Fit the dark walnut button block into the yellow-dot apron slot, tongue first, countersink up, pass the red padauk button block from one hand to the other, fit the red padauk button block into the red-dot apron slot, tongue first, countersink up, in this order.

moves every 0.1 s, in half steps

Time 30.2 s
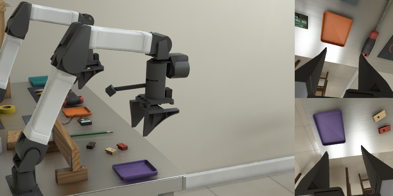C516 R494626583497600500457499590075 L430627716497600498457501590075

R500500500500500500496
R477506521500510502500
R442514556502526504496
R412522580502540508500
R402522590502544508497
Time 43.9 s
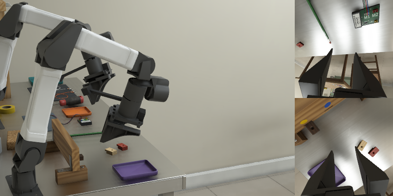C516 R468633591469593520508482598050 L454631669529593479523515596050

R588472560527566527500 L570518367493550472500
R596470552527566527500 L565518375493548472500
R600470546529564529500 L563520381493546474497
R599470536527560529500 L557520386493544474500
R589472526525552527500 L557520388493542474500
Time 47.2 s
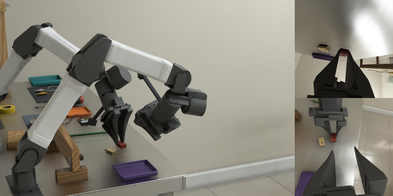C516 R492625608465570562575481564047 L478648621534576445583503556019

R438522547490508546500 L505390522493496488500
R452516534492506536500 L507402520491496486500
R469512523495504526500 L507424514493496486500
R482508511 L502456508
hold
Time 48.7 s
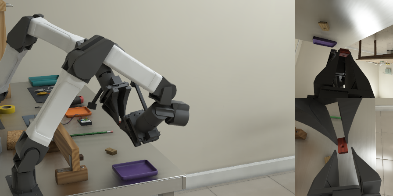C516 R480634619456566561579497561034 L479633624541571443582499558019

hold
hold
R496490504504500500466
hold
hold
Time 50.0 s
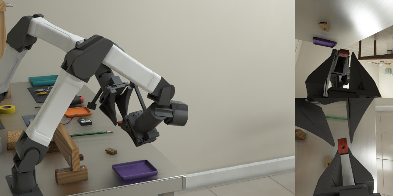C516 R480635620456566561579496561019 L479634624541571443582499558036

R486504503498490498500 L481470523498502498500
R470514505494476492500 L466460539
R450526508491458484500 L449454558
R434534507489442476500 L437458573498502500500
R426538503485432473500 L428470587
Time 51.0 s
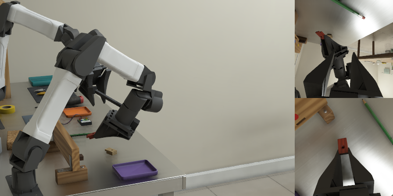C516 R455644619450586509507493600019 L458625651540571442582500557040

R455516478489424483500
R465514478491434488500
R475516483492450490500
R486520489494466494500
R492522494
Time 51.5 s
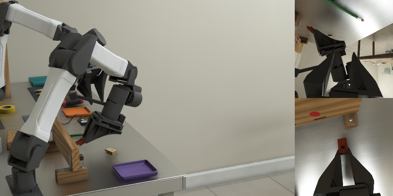C516 R448646615462591484462501592019 L457625652540571442582500557040

R496522496
hold
hold
hold
R496518494496498500509
R494524496496500500500
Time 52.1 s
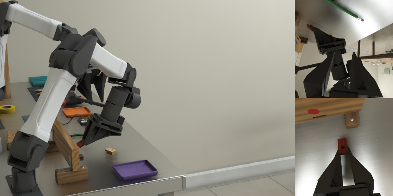C516 R448648615463591483460501592019 L457625652540571442582500557040

R494526498
R498522500496500498509
R506516504503500488509
R510512506509500480500
R512512509513498475509
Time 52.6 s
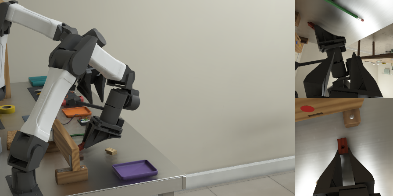C516 R448650616466593484461501592020 L457625652540571442582500557040

R512514509513498473500
R510514506513498473500
R506512504511500474512
hold
hold
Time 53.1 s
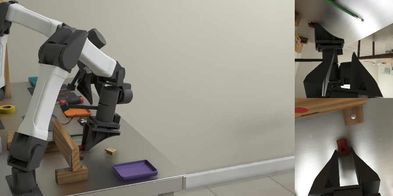C516 R449652616481598491461501592032 L457625652540571442582500557040

hold
R494496502
R488494499502502496468
R488494501
hold
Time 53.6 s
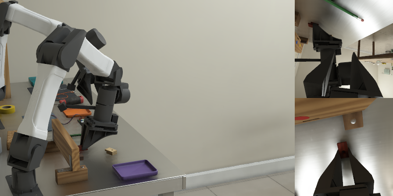C516 R447651616481598491461501592019 L457625652540571442582500557040

hold
hold
hold
R501472488502500498500
R497452472500500500500
R494446458
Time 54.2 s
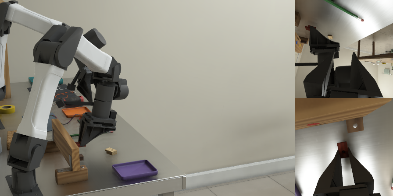C516 R446646613481598491461501592019 L457625652540571442582500557040

R496458450500502500500
R498474454498504500500
R500486462496502498500
R501492476
hold
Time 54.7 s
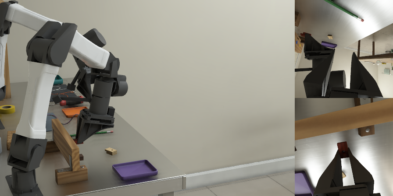C516 R445643606481598490462502593019 L457625652540571442582500557040

hold
hold
R488496491504500500500
R474498491506502500500
R470498491
R472498493
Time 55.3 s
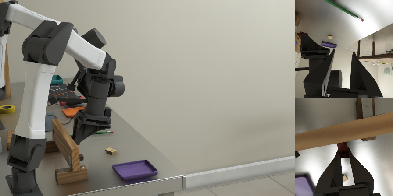C516 R442643605481598492463501593019 L457625652540571442582500557040

R472496493502500504500
R470494489500500506500
R478494493
hold
R490494498
hold
R488494495498500504500
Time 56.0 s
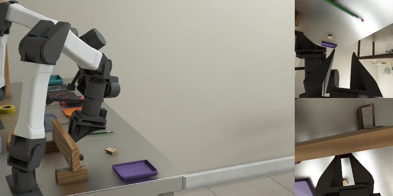C516 R439643603479597491463501593019 L457625652540571442582500557040

R469488483487500511500
R449482468475500519500
R438474459477500527500
R434468453483502533500
R432468451486502535500
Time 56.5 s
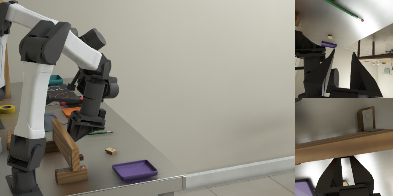C516 R437643603478597489462501593019 L457625652540571442582500557040

R430468449486502535500
R426468445479502531500
R424468441473502531500
R424468441471500531500
hold
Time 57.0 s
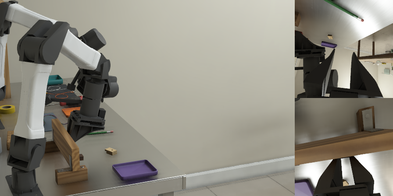C516 R437643603479597491462500593019 L457625652540571442582500557040

hold
R438474447477502527500
R450480456481500521500
R463486464485500515500
R475490475492498510500
R483492479494498506500
R487492483496498504517
R487494485
hold
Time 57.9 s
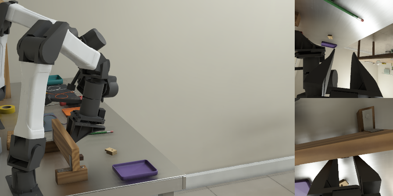C516 R438643603480598491462500593036 L457625652540571442582500557040

hold
hold
hold
hold
R512484499498498502503
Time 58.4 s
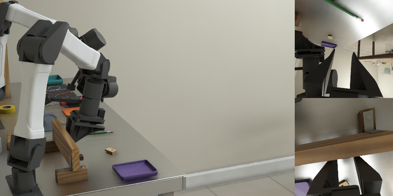C516 R438642602479597490462501593037 L457625652540571442582500557040

R534472509498498500505
R555462522500498494500
R569464525505500488504
R573464517507500484500 L492496502
R570464511505500484500
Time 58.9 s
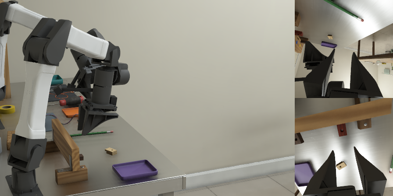C516 R450634606486599494462501592045 L457625652540571442582500557040

R556470508505500486500
R540480506502500490500
R522490501500500494500
hold
R508500498
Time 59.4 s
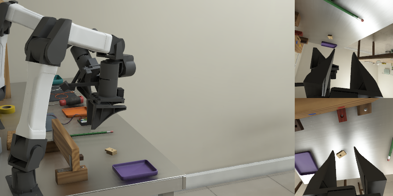C516 R456631607492600496462501593045 L457625652540571442582500557040

hold
hold
hold
hold
hold
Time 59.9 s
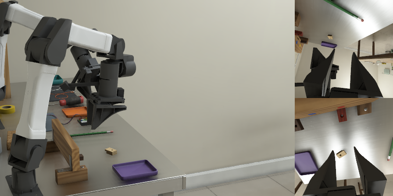C516 R456631607492600496462501593045 L457625652540571442582500557040

hold
hold
hold
hold
hold
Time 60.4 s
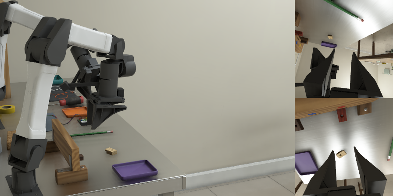C516 R456631607492600496462501593045 L457625652540571442582500557040

done
